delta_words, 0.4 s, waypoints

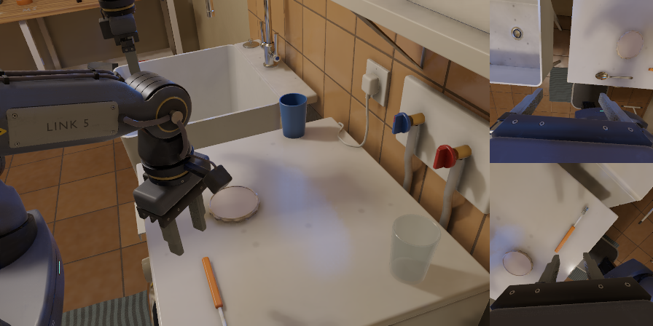R -128 443 431, 0 100 0, -54 0 -84, 45. L -272 335 836, 0 100 0, 29 0 -96, 110. Camera 587, -5 59 81, 100 9 0

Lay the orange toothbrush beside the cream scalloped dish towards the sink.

R right 14 down 60 away 2 cw 26 L right 0
